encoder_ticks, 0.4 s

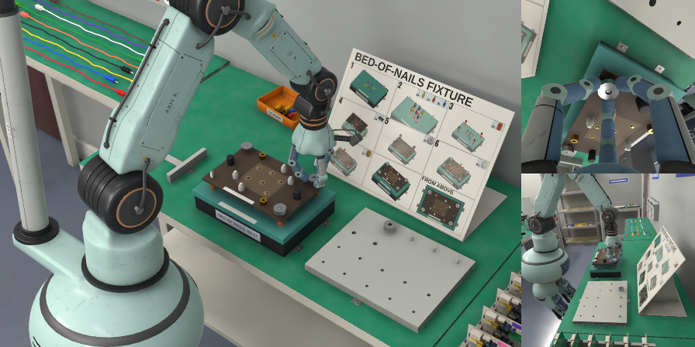R joints 12 24 114 3 34 167, 420 -96 911, 0 0 -100, -100 4 0, 21, tips 0 -19 146, 16 9 146, -16 9 147. Torso joints 281. Base. Camera -673 -949 2081, 56 52 -64, 65 -76 -5
2189,2324,3346,2082,2441,3952,21,0,-19,146,16,9,146,-16,9,147,281,0,0,2048

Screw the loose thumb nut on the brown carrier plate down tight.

2189,2323,3345,2081,2442,3846,24,0,-21,146,18,10,146,-18,9,147,281,0,0,2048
